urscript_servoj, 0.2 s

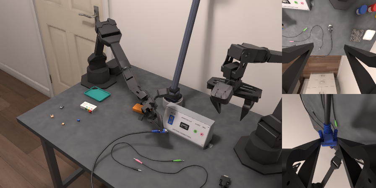R joints 68 29 94 -53 -8 -6, 278 120 101, 23 85 -47, -66 -22 -72, 33. L joints 26 -17 90 -5 108 25, 293 372 314, 1 9 -100, -1 100 9, 66. Camera 977 556 844, -65 -50 -57, -61 79 0
servoj([1.1828, 0.5110, 1.6342, -0.9177, -0.1318, -0.1033]) # right
rq_move(128) # right
servoj([0.4617, -0.2935, 1.5783, -0.0852, 1.8843, 0.4420]) # left
rq_move(0) # left

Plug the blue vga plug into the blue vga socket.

servoj([1.1604, 0.5092, 1.6542, -0.9909, -0.2231, -0.1621]) # right
rq_move(167) # right
